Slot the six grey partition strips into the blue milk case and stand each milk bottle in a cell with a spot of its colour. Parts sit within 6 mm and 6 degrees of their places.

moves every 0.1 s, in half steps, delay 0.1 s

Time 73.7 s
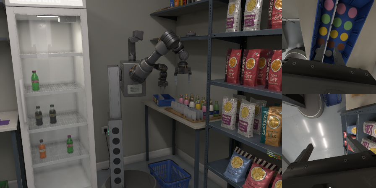C511 R580575720500600500591500542110e550493666 L565636961497598518598500519030e513550932

L553500352506490502500e566470469
L551502352506490502500e582472457
L550500354506488502500e591476447
L551502352508488503500e603470431
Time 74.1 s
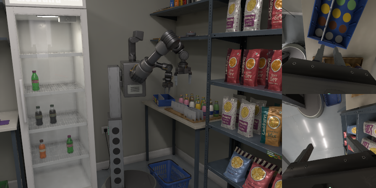C511 R580575720500600500591500542110e550492666 L575636932494597523597500525030e527544925

L550506354507490505500e609468415
L550508354507490505500e611476402
L550512357505490503500e604488395
L549518358506490502500e600496382
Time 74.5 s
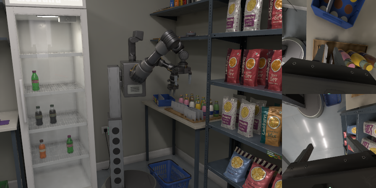C511 R580575720500600500591500542110e550492666 L585637904490596527595500532030e549540907

L546518366506490502500e589504381
L541518380506490502500e574516388
L530516409503492502500e552510409
L519516442e533506435
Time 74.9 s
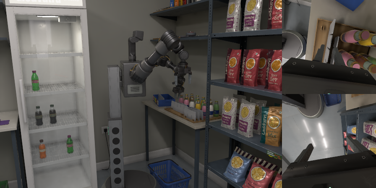C511 R580575720500600500591500542110e550492666 L594640879487594531592500539030e564541885

L510508475e515494464
L502504494500500500500e504500491
Le500502500
hold
